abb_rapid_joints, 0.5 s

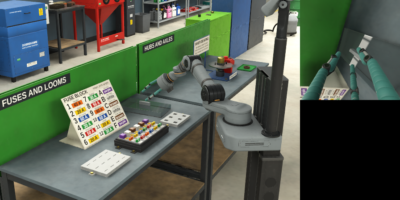R joints 44 31 63 63 -102 -45 -55, 501 -667 926, 68 -32 -66, -67 -63 -39, 63. Torso joints 749. Base. Camera 592 1983 1875, -4 -94 -35, -100 4 0
MoveAbsJ [44.1,30.6,62.7,62.6,-102.4,-45.3,-54.9], vmax, fine, tool0;
g_MoveTo 62.8;
Set_torso [748.5];
Set_base [0.0,0.0,0.0];

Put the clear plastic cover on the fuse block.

MoveAbsJ [45.4,26.2,70.1,56.0,-103.5,-40.1,-53.9], vmax, fine, tool0;
g_MoveTo 40.3;
Set_base [0.1,0.2,0.0];
